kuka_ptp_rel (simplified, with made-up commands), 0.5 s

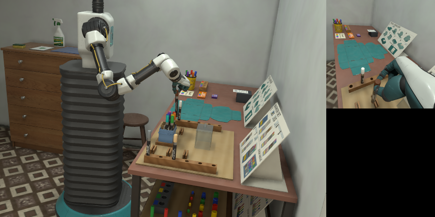R joints 18 30 111 72 -87 -3, 465 -196 261, -15 45 -88, 81 56 15, 4, tips 15 33 124, 17 59 125, 7 45 62, -10 42 56, -22 42 51. Torso joints 455. Base. Camera 411 -1879 731, -1 95 -32, 100 3 7

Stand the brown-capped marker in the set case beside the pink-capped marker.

PTP_REL {A1 -7.16, A2 20.20, A3 0.13, A4 20.93, A5 8.75, A6 -8.49}
GRIP(0.0)
SET_thumb({thumb_x 1.0, thumb_y 0.0, thumb_z 0.0})
